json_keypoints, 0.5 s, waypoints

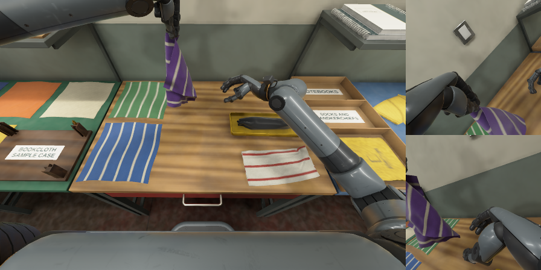R 596 -91 909, 0 82 -57, 100 6 8, 43, tips 16 17 124, 26 76 125, 6 77 125, -13 40 67. L 614 84 1116, 18 0 -98, -95 26 -18, 0, tips 15 -42 124, 24 -48 124, 6 -49 125, -14 -43 56. Base. Head 0 55. Camera 122 0 1306, 57 0 -82, 0 -100 0
{"right": {"points": [596.2, -189.7, 978.1, 564.4, -93.1, 907.0, 626.8, -89.4, 911.9], "thumb": [16.4, 17.1, 123.7], "index": [26.2, 75.9, 125.0], "middle": [5.6, 76.6, 124.9], "ring": [-13.1, 40.4, 66.5]}, "left": {"points": [592.2, 84.1, 1233.9, 604.8, 86.8, 1114.2, 623.8, 81.5, 1117.7], "thumb": [14.6, -41.7, 123.9], "index": [23.6, -48.4, 124.2], "middle": [5.6, -49.4, 125.0], "ring": [-13.6, -42.7, 56.2]}, "base": [0.0, 0.0, 0.000], "head": [-0.001, 0.959]}

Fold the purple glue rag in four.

{"right": {"points": [597.1, -190.3, 978.5, 565.0, -94.0, 907.2, 627.7, -90.2, 911.9], "thumb": [16.5, 16.8, 123.7], "index": [25.9, 74.5, 124.9], "middle": [5.6, 76.7, 124.8], "ring": [-13.5, 40.1, 66.2]}, "left": {"points": [591.7, 83.9, 1233.7, 604.1, 86.7, 1113.9, 623.5, 81.3, 1117.6], "thumb": [19.2, -63.1, 115.4], "index": [22.6, -37.4, 119.3], "middle": [5.6, -39.6, 120.1], "ring": [-13.4, -42.4, 56.4]}}
